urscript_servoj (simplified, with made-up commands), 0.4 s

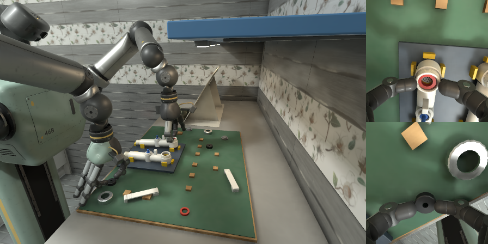R joints 134 29 -116 135 -61 25 -46, 368 -110 16, 0 0 -100, -49 -87 0, 20, tips 0 -21 129, 23 92 138, 0 16 130, -23 90 140. L joints 136 23 -123 109 -62 32 -97, 506 111 63, 6 -2 -100, 0 -100 2, 24, tips 0 23 129, 23 -92 138, 0 -19 131, -23 -94 137. Torso joints 553. Base. Camera 684 -533 397, -20 91 -37, 98 20 -2
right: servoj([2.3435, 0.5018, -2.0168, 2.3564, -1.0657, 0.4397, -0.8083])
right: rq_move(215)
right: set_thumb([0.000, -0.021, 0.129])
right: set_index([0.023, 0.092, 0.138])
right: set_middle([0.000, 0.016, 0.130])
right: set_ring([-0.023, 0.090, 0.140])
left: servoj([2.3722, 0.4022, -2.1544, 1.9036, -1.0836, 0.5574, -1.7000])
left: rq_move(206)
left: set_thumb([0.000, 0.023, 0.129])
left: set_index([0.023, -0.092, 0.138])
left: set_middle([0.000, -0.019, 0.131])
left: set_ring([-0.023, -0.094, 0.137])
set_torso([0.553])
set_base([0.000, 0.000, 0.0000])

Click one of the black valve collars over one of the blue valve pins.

right: servoj([2.3427, 0.5063, -2.0176, 2.3588, -1.0638, 0.4362, -0.8095])
right: rq_move(245)
right: set_thumb([0.000, -0.019, 0.127])
right: set_index([0.023, 0.091, 0.139])
right: set_middle([0.000, 0.011, 0.128])
right: set_ring([-0.023, 0.091, 0.139])
left: servoj([2.3598, 0.3077, -2.1734, 1.8337, -1.1345, 0.6143, -1.7225])
left: rq_move(237)
left: set_thumb([0.000, 0.014, 0.125])
left: set_index([0.023, -0.090, 0.138])
left: set_middle([0.000, -0.006, 0.124])
left: set_ring([-0.023, -0.089, 0.140])
set_base([0.000, 0.000, -0.0003])
